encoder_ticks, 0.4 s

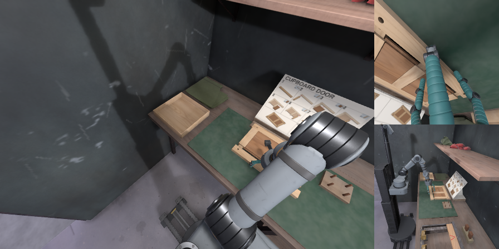R joints -81 88 37 125 25 5 56, 465 119 855, 26 0 -97, -97 0 -26, 105. Torso joints 764. Base. Camera -9 221 1589, 43 43 -80, 71 -71 0
1130,3044,2466,3468,2334,2103,2681,105,764,0,0,2048

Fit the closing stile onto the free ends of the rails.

1108,3068,2470,3457,2345,2107,2667,104,763,0,0,2048
